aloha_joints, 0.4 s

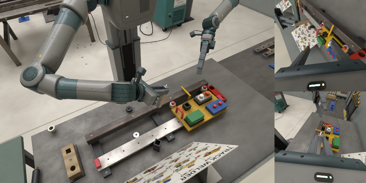R joints 54 52 -65 108 -66 57 -60, 525 -105 241, -10 82 -56, 99 12 0, 20. L joints 56 68 -88 137 21 -30 131, 494 150 219, 52 -66 -55, -28 47 -84, 90. Torso joints 831. Base. Camera 926 -448 835, -58 30 -76, 51 86 -5
[0.971, 1.182, -1.540, 2.398, 0.373, -0.520, 2.280, 0.70, 0.938, 0.906, -1.131, 1.881, -1.151, 0.987, -1.051, 0.15, 0.831, 0.000, 0.000, 0.000]

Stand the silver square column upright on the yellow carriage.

[0.974, 1.183, -1.540, 2.401, 0.376, -0.521, 2.279, 0.70, 0.862, 0.718, -1.103, 1.794, -1.134, 0.755, -1.052, 0.00, 0.829, 0.000, 0.000, 0.000]
